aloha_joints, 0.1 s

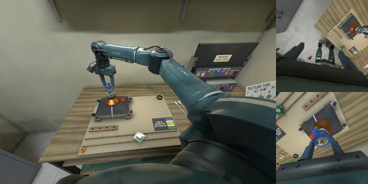R joints 97 21 -94 54 -84 93 -96, 606 -170 258, 0 -1 -100, 77 64 0, 50. L joints 146 11 -139 47 -31 108 -159, 500 182 564, 0 0 -100, 0 -100 0, 110. Torso joints 421. Base. Head -34 39. Camera 100 -49 581, 64 -44 -62, -57 -82 0
[2.543, 0.186, -2.427, 0.820, -0.536, 1.890, -2.769, 1.00, 1.690, 0.359, -1.638, 0.949, -1.470, 1.618, -1.681, 0.46, 0.421, 0.000, 0.000, 0.000, -0.602, 0.674]

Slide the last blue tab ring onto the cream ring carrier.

[2.543, 0.186, -2.427, 0.820, -0.536, 1.890, -2.769, 1.00, 1.687, 0.359, -1.638, 0.951, -1.471, 1.615, -1.683, 0.44, 0.421, 0.000, 0.000, 0.000, -0.601, 0.674]
